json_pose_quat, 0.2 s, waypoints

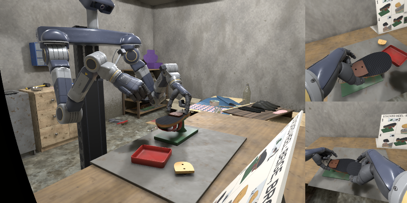R 504 29 204, -11 63 -77, 99 17 0, 31, tips 15 15 124, 15 77 125, 6 45 63, -10 43 56, -22 42 51. L 514 197 130, 15 -46 -88, -95 -30 0, 51, tips 15 -2 124, 15 -92 125, 6 -44 74, -10 -41 66, -22 -39 59. Base. Camera 1175 -406 361, -80 56 -21, 58 82 -1
{"right": {"position": [0.504, 0.029, 0.204], "rotation": [0.261, -0.606, -0.718, -0.222], "gripper": 0.031, "thumb": [0.015, 0.015, 0.124], "index": [0.015, 0.077, 0.125], "middle": [0.006, 0.045, 0.063], "ring": [-0.010, 0.043, 0.056], "little": [-0.022, 0.042, 0.051]}, "left": {"position": [0.514, 0.197, 0.130], "rotation": [0.145, 0.782, -0.573, 0.200], "gripper": 0.051, "thumb": [0.015, -0.002, 0.124], "index": [0.015, -0.092, 0.125], "middle": [0.006, -0.044, 0.074], "ring": [-0.010, -0.041, 0.066], "little": [-0.022, -0.039, 0.059]}, "base": [0.000, 0.000, 0.000]}

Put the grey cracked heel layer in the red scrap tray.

{"right": {"position": [0.504, 0.029, 0.203], "gripper": 0.016, "thumb": [0.016, 0.038, 0.120], "index": [0.017, 0.055, 0.120], "ring": [-0.011, 0.042, 0.056], "little": [-0.021, 0.042, 0.051]}, "left": {"position": [0.508, 0.218, 0.141], "rotation": [0.154, 0.778, -0.571, 0.212], "gripper": 0.050, "index": [0.015, -0.093, 0.125], "middle": [0.006, -0.043, 0.074], "little": [-0.021, -0.039, 0.059]}}
